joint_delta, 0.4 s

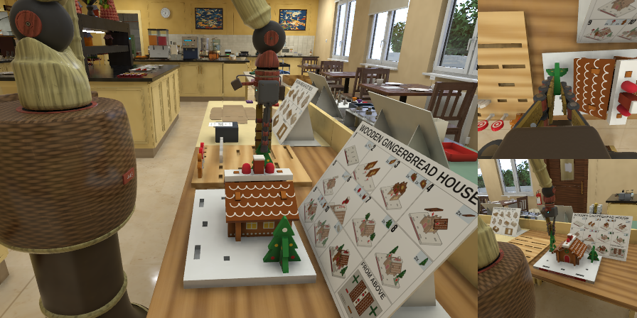R joints -11 19 36 92 0 33 -1, 561 104 181, -1 0 -100, 20 -98 0, 11. Torso joints 350. Base. Camera 594 -718 445, -12 93 -35, 99 13 1

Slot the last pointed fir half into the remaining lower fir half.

R501508505496506485494489 B500500500
